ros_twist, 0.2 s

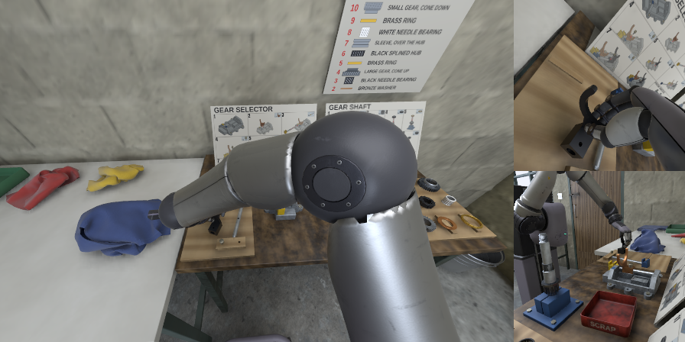R 434 103 71, 0 0 -100, 94 -35 0, 2, tips 14 35 103, 18 50 103, 3 50 106, -11 58 102. Base. Camera 135 -6 518, 74 -6 -66, -7 -100 0

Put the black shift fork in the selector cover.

twist: {linear: {x: 0.027, y: -0.044, z: 0.195}, angular: {x: -0.04, y: 0.05, z: 0.08}}
gripper: {position: 0.000}
thumb: {thumb_x: 0.000, thumb_y: 0.000, thumb_z: 0.000}
index: {index_x: 0.000, index_y: 0.000, index_z: 0.000}
middle: {middle_x: 0.000, middle_y: 0.000, middle_z: 0.000}
ring: {ring_x: 0.000, ring_y: 0.000, ring_z: 0.000}
cmd_vel: {linear: {x: 0.000, y: 0.000}, angular: {z: 0.00}}
